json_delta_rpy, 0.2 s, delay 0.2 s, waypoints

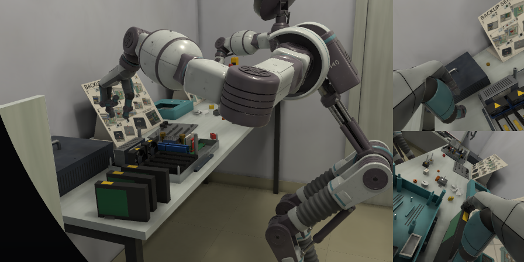R 678 -739 882, 0 1 -100, 15 99 1, 119, tips 22 -23 146, 30 140 147, 6 139 148. L 591 462 1013, 0 0 -100, -100 0 0, 16, tips 21 -32 153, 23 -84 155, 9 -54 93. Base. Camera -137 1529 1325, 38 -88 -29, -92 -38 -4

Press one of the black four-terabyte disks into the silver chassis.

{"right": {"position": {"x": -2.5, "y": 8.5, "z": 93.0}, "rotation": {"roll": -0.6, "pitch": 0.3, "yaw": -0.1}, "thumb": {"thumb_x": -2.0, "thumb_y": 26.0, "thumb_z": 6.0}, "index": {"index_x": 0.0, "index_y": -22.1, "index_z": 6.0}, "middle": {"middle_x": 0.1, "middle_y": -9.6, "middle_z": 1.8}}, "left": {"position": {"x": -0.9, "y": 1.1, "z": 0.0}, "rotation": {"roll": -0.1, "pitch": -0.1, "yaw": 0.0}, "thumb": {"thumb_x": -0.2, "thumb_y": -0.9, "thumb_z": 0.0}, "index": {"index_x": 0.2, "index_y": 1.7, "index_z": -0.2}, "middle": {"middle_x": 0.0, "middle_y": 0.1, "middle_z": 0.0}}, "base": {"forward": -0.9, "left": 0.0, "turn_left": 0.0}}
